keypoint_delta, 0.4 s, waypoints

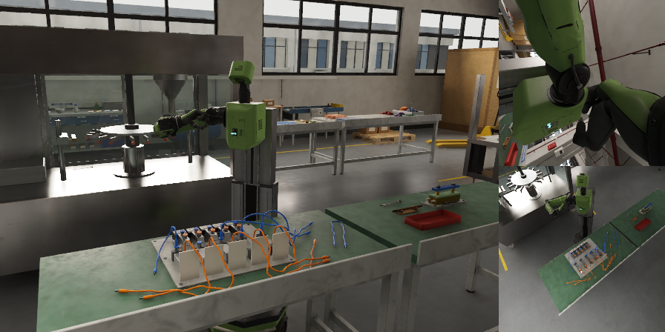R -213 289 2090, 94 31 -18, 35 -72 60, 9, tips 17 30 106, 18 64 108, 6 43 74, -10 40 66. Base. Camera 1629, 0 24 97, 100 -1 0

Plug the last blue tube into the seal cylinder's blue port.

R498501495498503497501496502t500500500i500500500m500500500r500500500 B503500522
